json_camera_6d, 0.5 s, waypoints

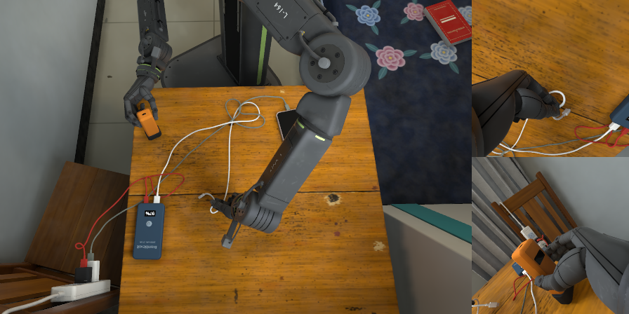R -232 -96 906, 41 91 -11, -91 39 -17, 31, tips 13 15 105, 20 59 106, 6 58 106, -8 34 54, -18 33 49. L -48 113 848, -77 -22 60, -49 -38 -78, 0, tips 12 -35 106, 18 -41 105, 3 -42 106, -8 -36 47, -18 -35 43. Base. Camera 1551, 0 -34 -94
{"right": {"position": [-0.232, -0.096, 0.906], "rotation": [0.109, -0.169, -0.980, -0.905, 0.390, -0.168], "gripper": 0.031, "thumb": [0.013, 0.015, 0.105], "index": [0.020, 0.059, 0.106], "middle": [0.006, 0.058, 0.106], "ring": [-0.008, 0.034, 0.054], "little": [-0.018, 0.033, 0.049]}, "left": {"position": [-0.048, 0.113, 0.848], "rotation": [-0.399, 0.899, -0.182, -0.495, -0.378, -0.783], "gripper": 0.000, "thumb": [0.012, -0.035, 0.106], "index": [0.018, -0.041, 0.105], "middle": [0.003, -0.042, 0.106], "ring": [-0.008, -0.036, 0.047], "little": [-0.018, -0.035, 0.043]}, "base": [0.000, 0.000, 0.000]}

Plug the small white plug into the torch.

{"right": {"position": [-0.232, -0.096, 0.906], "rotation": [0.109, -0.169, -0.979, -0.905, 0.390, -0.168], "gripper": 0.016, "thumb": [0.013, 0.021, 0.104], "index": [0.020, 0.056, 0.105], "middle": [0.006, 0.054, 0.105], "ring": [-0.008, 0.034, 0.054], "little": [-0.018, 0.033, 0.049]}, "left": {"position": [-0.045, 0.110, 0.874], "rotation": [-0.399, 0.899, -0.181, -0.495, -0.377, -0.783], "gripper": 0.000, "thumb": [0.015, -0.057, 0.097], "index": [0.017, -0.032, 0.102], "middle": [0.004, -0.034, 0.100], "ring": [-0.009, -0.036, 0.047], "little": [-0.018, -0.034, 0.043]}, "base": [0.000, 0.000, 0.000]}
